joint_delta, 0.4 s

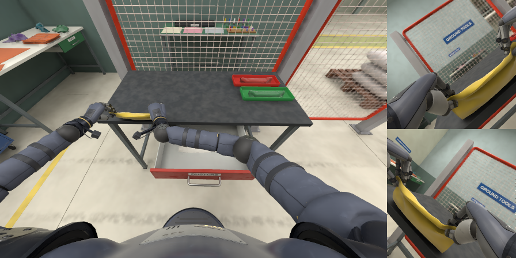R joints 55 -4 -84 75 -23 -57 84, 612 206 947, 62 24 -74, 69 27 67, 0, tips 15 35 125, 21 50 126, 5 50 125, -13 48 122, -28 88 110. L joints 14 68 -29 90 3 5 63, 615 421 947, 65 -17 -74, -72 20 -67, 0, tips 15 -35 125, 21 -50 126, 5 -50 126, -13 -47 122, -27 -49 110. Torso joints 726. Base. Head 0 52. Camera 125 0 1430, 62 0 -79, 0 -100 0

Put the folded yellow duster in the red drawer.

R517498490504523484498500t505538481i497479490m500491495r500499500l500501500 L510513488509505493509499t505463481i498521490m500511494r500500500l500500500 B500500500
